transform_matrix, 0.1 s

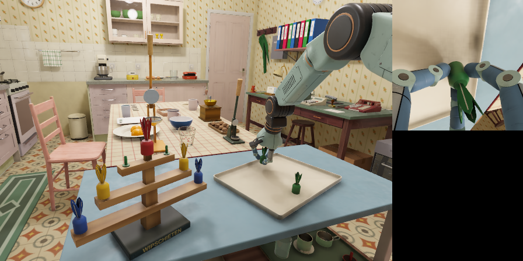R 689 -123 808, 37 -10 -93, 90 -22 38, 20, tips 0 -19 146, 16 9 146, -15 8 146. Base. Camera -51 395 1177, 92 -28 -29, -29 -96 2
matrix: 0.243 0.898 0.367 0.689 0.970 -0.224 -0.095 -0.123 -0.004 0.379 -0.925 0.808; gripper: 0.020; thumb: 0.000 -0.019 0.146; index: 0.016 0.009 0.146; middle: -0.015 0.008 0.146
base: 0.000 0.000 0.000

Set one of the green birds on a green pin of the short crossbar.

matrix: 0.195 0.900 0.389 0.679 0.981 -0.176 -0.084 -0.103 -0.008 0.398 -0.917 0.846; gripper: 0.005; thumb: 0.000 -0.009 0.141; index: 0.002 0.001 0.139; middle: -0.003 0.002 0.140
